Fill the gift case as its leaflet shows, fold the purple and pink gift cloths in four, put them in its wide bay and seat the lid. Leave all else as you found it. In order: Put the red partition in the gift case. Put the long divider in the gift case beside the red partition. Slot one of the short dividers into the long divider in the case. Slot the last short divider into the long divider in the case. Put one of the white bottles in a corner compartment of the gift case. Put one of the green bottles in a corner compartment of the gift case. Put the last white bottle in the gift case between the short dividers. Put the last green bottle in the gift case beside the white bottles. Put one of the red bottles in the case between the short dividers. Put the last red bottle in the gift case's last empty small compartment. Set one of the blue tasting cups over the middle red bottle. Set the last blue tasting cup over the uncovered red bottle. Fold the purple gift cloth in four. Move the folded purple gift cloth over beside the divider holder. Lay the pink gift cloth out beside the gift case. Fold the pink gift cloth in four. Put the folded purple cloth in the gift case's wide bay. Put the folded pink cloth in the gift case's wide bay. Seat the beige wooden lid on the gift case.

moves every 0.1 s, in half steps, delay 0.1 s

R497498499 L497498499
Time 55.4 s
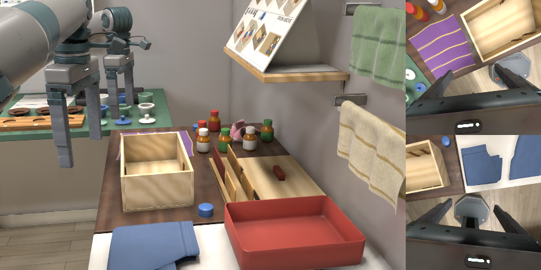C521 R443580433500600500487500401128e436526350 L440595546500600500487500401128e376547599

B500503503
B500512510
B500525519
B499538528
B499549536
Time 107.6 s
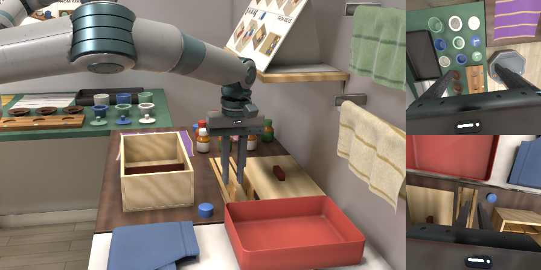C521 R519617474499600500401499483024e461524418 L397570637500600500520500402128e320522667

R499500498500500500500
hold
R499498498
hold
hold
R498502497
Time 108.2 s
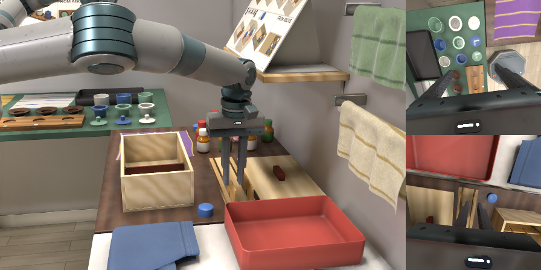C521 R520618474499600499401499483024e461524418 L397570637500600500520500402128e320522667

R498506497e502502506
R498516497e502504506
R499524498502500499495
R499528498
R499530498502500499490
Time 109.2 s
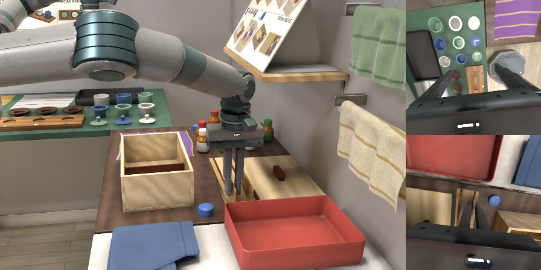C521 R519625474500600500401500483012e462527418 L397570637500600500520500402128e320522667

R499500498500500500494
hold
hold
hold
R499498498500500500495
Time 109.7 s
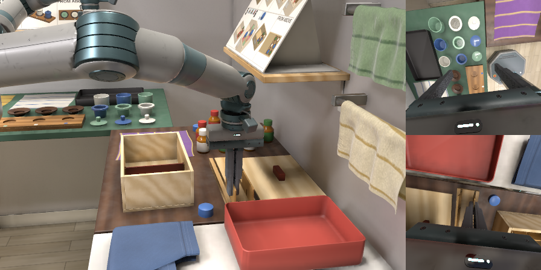C521 R520625474500600500401500483004e462527418 L397570637500600500520500402128e320522667

hold
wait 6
R498496497
R498492497
R498484497
R496478498
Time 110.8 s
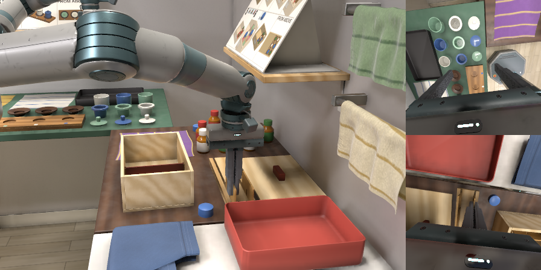C521 R520625474500600500401500483003e462527418 L397570637500600500520500402128e320522667

R496470498
R494466499
R490458499
R481452500
R472442501
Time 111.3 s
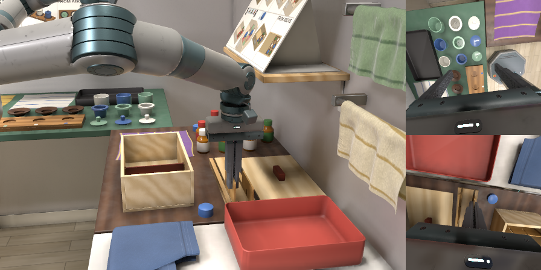C521 R519619474500600500401500483003e461524417 L397570637500600500520500402128e320522667

R461436501
R450432503
R444432505500498500500e479452478
R436436507500496500500e477450479
R430444509e476454477
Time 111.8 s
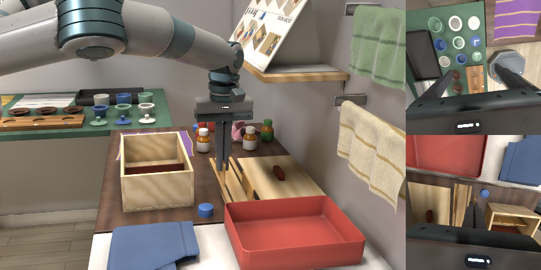C521 R512607475501600500401501483003e457516413 L397570637500600500520500402128e320522667

R418454509501496502500e477460474
R407466506e475464471
R396478507
R387488505
R381496506
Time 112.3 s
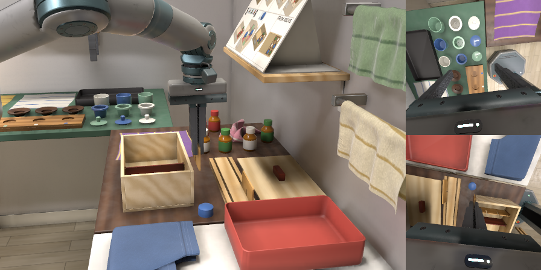C521 R496599477501600500402501481003e452507407 L397570637500600500520500402128e320522667

R380498505
R387502505e483480485
R398506503
R418510502
R439514501
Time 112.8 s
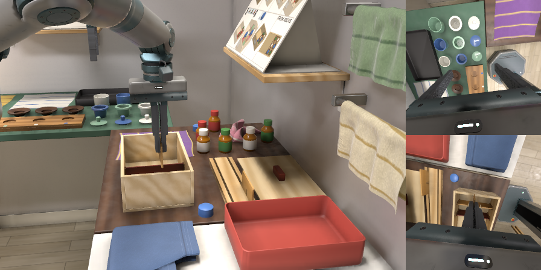C521 R474598478501600500402501481003e448502402 L397570637500600500520500402128e320522667

R461512498
R477510498
R487506499
hold
hold
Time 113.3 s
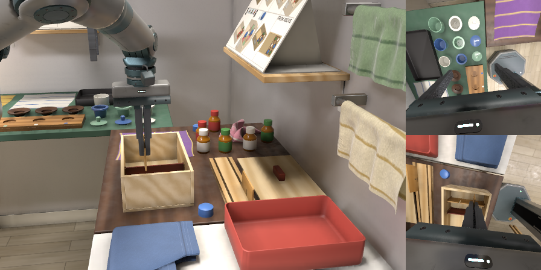C521 R466601479500600500402500481003e447502401 L397570637500600500520500402128e320522666

hold
hold
R499500498499498498500
R499504498
R499508498
R500512500
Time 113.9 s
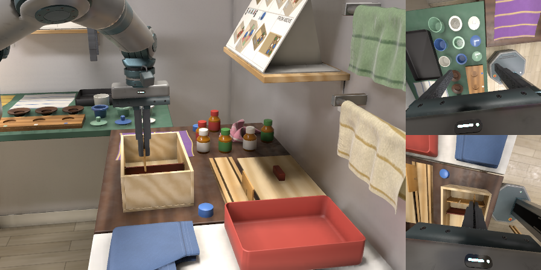C521 R465601479500600500402500480003e447502402 L397570637500600500520500402128e320522667

R500512500
R500514500
R499514498
R499514498
R498514497
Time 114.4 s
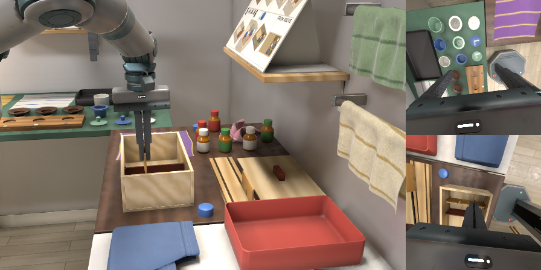C521 R466604479501600500402501480003e448503403 L397570637500600500520500402128e320522667

R499514498
R499514498
R499514498
R499514498
R498514497
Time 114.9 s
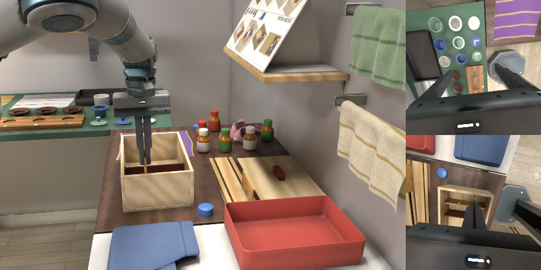C521 R466607479501600500402501480003e449505403 L397570637500600500520500402128e320522667

R498514497e507516500
R498514497e509524499
R499514498e510526496
R499514498e510526496
R499514498
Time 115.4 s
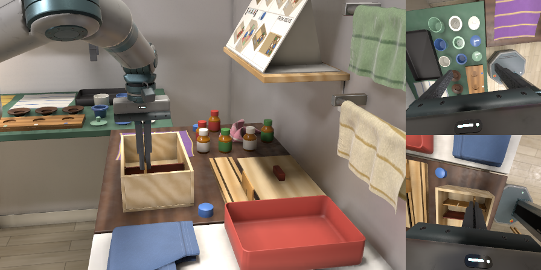C521 R466610479501600500402501480003e451508403 L397570637500600500520500402128e320522667

R499516498
R499514498
R499514498
R499514498
R498516497
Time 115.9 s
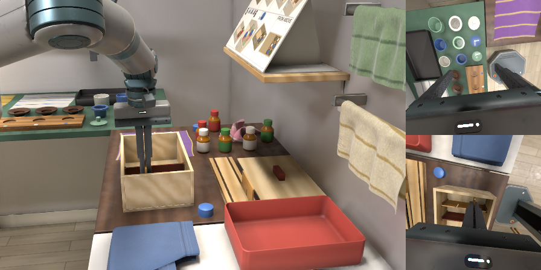C521 R466614479501600500402501480003e452511402 L397570637500600500520500402128e320522667

R498516497
R498514497
R499514498
R499514498
R499514498
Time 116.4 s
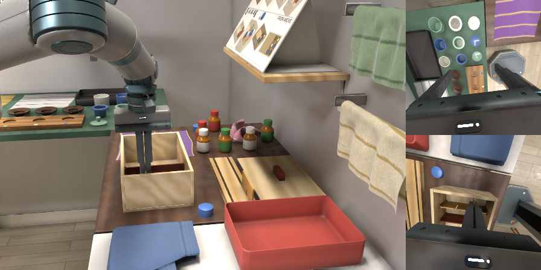C521 R466617479501600500402501480003e453513403 L397570637500600500520500402128e320522667

R499514498
R499514498
R497514499
R497514499
R499514498
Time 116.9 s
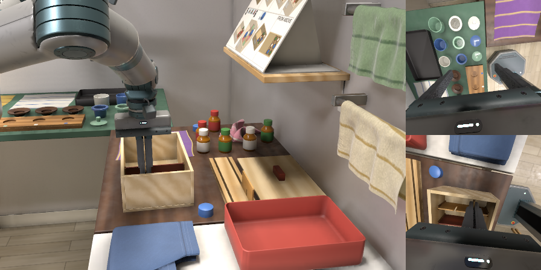C521 R466620479501600500402501480003e454515403 L397570637500600500520500402128e320522667

R499514498
R499514498
R498514497
R498514497
R498514497
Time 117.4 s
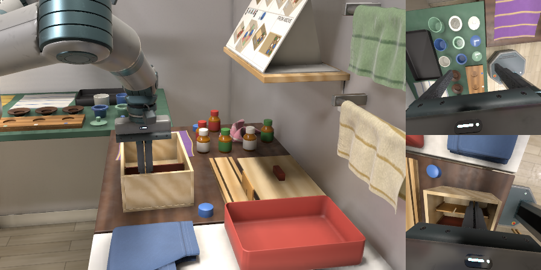C521 R466623479501600500402501480003e454517404 L397570637500600500520500402128e320522667

R499514498
R499512498
R499498498
hold
hold
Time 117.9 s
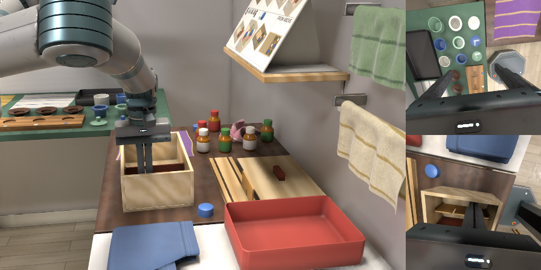C521 R465624479501600500402501480003e455518404 L397570637500600500520500402128e320522667

hold
hold
hold
R499498498500500500510
R499498498500500500504
R499498498500500500504
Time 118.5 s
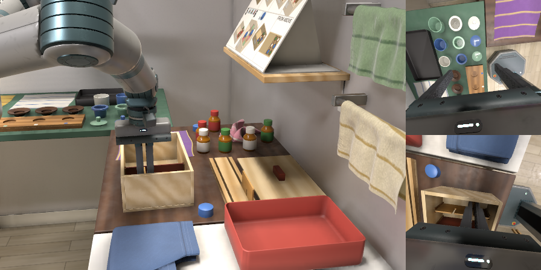C521 R466624479501600500402501480013e455518404 L397570637500600500520500402128e320522667

hold
hold
hold
R499498498500500500507
R499492498
R499480498500500500503
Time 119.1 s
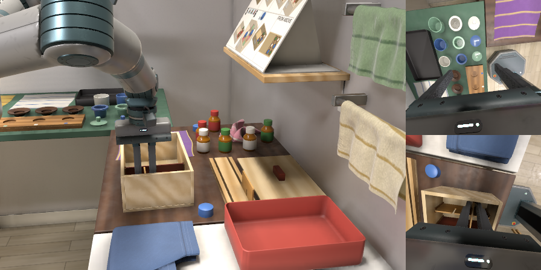C521 R466624479500600500402500480019e455518404 L397570637500600500520500402128e320522667

R499458498
R498440497
R498426497
R498426497e481460488
R499436498e484464493
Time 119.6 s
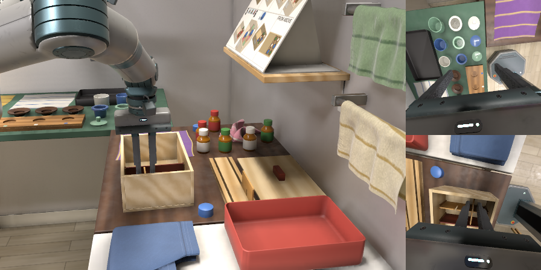C521 R466616479501600500402500480022e453514402 L397570637500600500520500402128e320522667

R499454498500500500503
R499472498
hold
hold
hold
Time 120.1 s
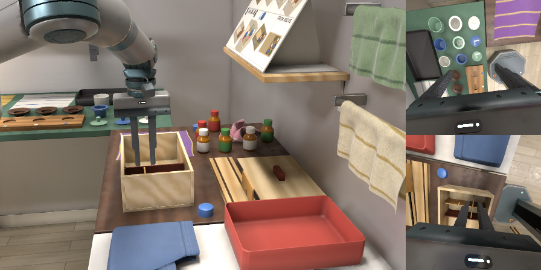C521 R466607479501600500402501480025e450509401 L397570637500600500520500402128e320522667

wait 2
R507500496503500501500
R518498495
R541498493508500502500
R562498494511502503500
R585498492515502502500
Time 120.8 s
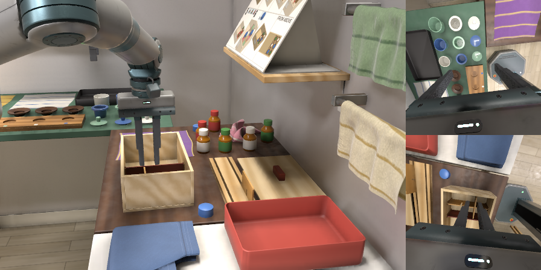C521 R469607479500600502402500480025e450510400 L397570637500600500520500402128e320522667

R601498491518504503500e503534482
R611498489519502504500e505536485
R614496490521504503500e508536495
R616496489520502502500
R613498488518504503500
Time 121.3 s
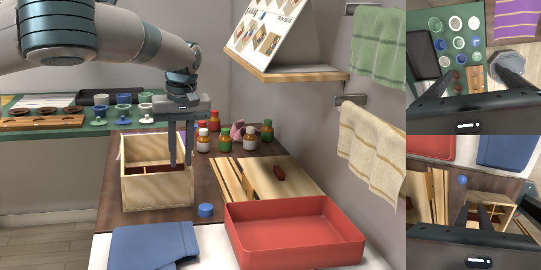C521 R490607477497599514402499482025e451517396 L397570637500600500520500402128e320522667

R609504488515502502500
R602512490513502501500
R593520491509502499500
R585528492
R580532492
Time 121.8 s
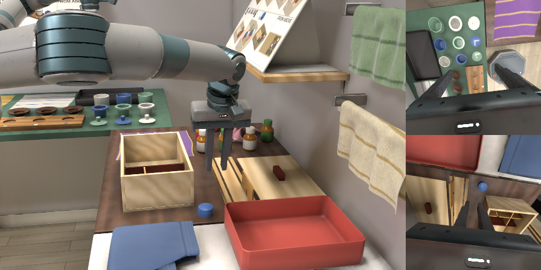C521 R511609475495597524401499483025e454525400 L397570637500600500520500402128e320522667

R576534493
R571534496
R563530496e525532555
R552524500e520524551
R542516502
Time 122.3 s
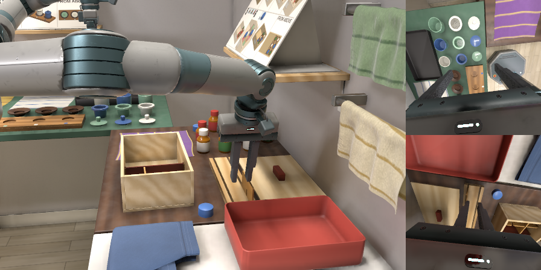C521 R525616474495597524401499483025e460533409 L397570637500600500520500402128e320522667

R528510504
R518506503
R510502501
hold
hold
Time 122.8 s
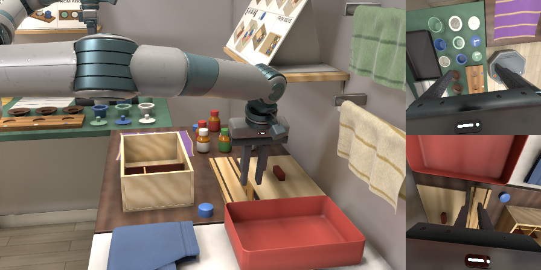C521 R531618475496597524401500484025e462535415 L397570637500600500520500402128e320522667

hold
R497502499
R498506501500500500497
R497516502
R498522504
R496528505
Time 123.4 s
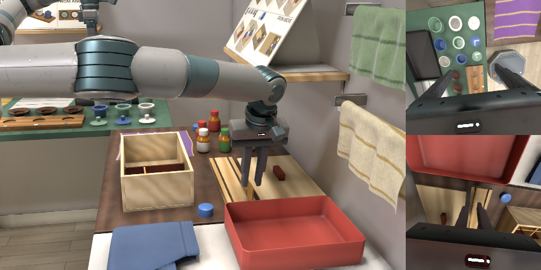C521 R531619475496597524401500484022e462536415 L397570637500600500520500402128e320522667

R496528505499500498490
R498524504
R497516502
R498508501502500499500
hold
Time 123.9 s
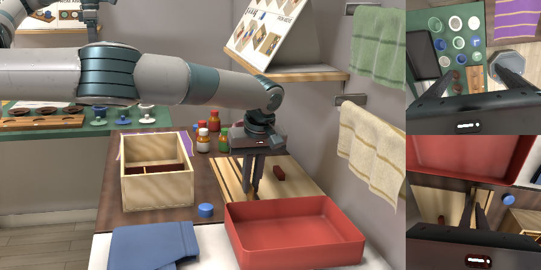C521 R530624477496597523401500484012e463538416 L397570637500600500520500402128e320522667

R499500498
R499500498500500500495
hold
hold
R498498497500500500497
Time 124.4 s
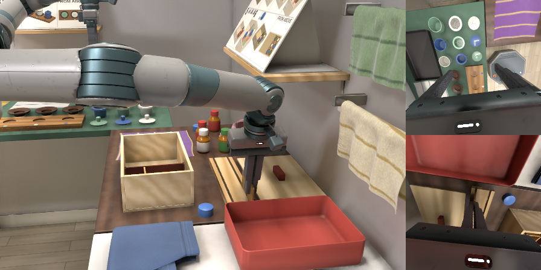C521 R530625477496597524401500483004e463539416 L397570637500600500520500402128e320522667

hold
R498498497500500500504
R499498498500500500495
hold
hold
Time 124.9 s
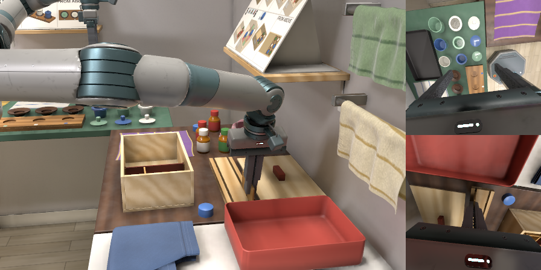C521 R530625477496597524401500484003e463539416 L397570637500600500520500402128e320522667

R497498499
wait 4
R498496497
R498494497
R498488497
R499482498
R496476498
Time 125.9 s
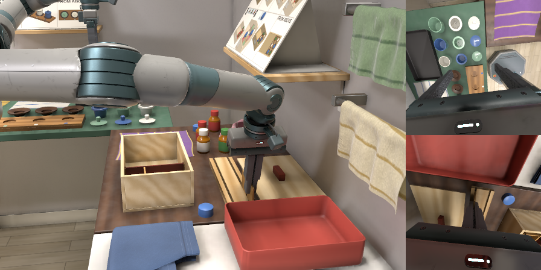C521 R530624477496597524401500483003e463539416 L397570637500600500520500402128e320522667

R490470499
R479466497
R465464496
R450462496
R439458496
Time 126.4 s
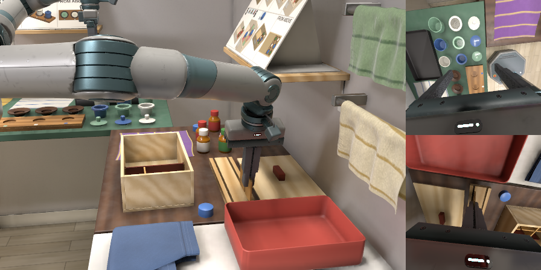C521 R528619477497597523401500484003e461535413 L397570637500600500520500402128e320522667

R431454496e478460454
R428452498501498502500e478460457
R427448501e475456461
R429444504501496502500
R432440505501496502500
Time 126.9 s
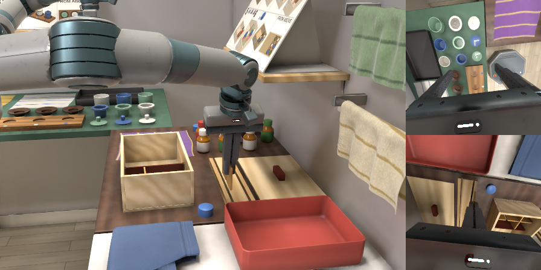C521 R515610476497597524401501483003e457527403 L397570637500600500520500402128e320522667

R432442508
R425450509501496502500
R418458512
R407472514
R399482516
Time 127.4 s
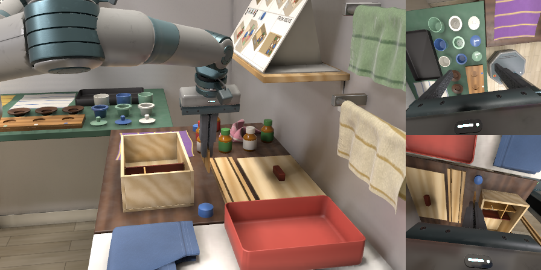C521 R502600479496597524402501481003e452519397 L397570637500600500520500402128e320522667

R399494516e482480478
R406502516
R425508512
R443512507
R463512502
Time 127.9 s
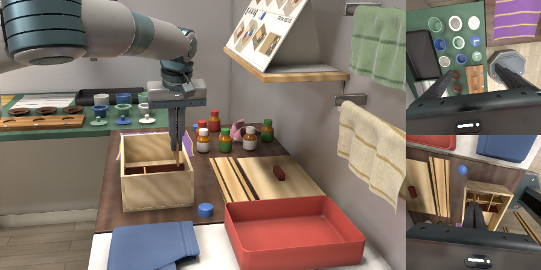C521 R483599482496597524402501481003e448515392 L397570637500600500520500402128e320522667

R477510501
hold
hold
hold
hold
